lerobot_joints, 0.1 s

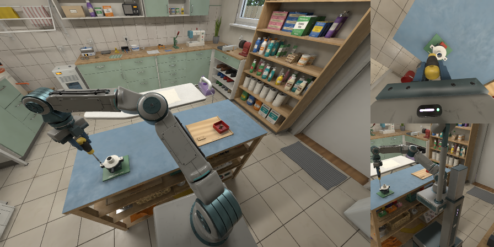R joints -16 57 76 65 -53 94 -155, 454 456 259, -4 -2 -100, 80 -60 -2, 31. Torso joints 553. Base. Head -18 44. Camera 2 126 709, 68 -22 -70, -30 -95 0
{"j1.pos": -16.0, "j2.pos": 56.9, "j3.pos": 76.3, "j4.pos": 65.3, "j5.pos": -52.6, "j6.pos": 94.2, "j7.pos": -154.8, "grip.pos": 28, "t1.pos": 553.4, "forward.pos": 0.0, "left.pos": 0.0, "turn_left.pos": 0.0, "pan.pos": -17.6, "tilt.pos": 44.1}

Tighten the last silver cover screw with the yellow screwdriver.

{"j1.pos": -15.7, "j2.pos": 57.8, "j3.pos": 77.5, "j4.pos": 65.9, "j5.pos": -53.9, "j6.pos": 94.2, "j7.pos": -154.1, "grip.pos": 20, "t1.pos": 552.6, "forward.pos": 0.0, "left.pos": 0.0, "turn_left.pos": 0.0, "pan.pos": -17.6, "tilt.pos": 44.1}
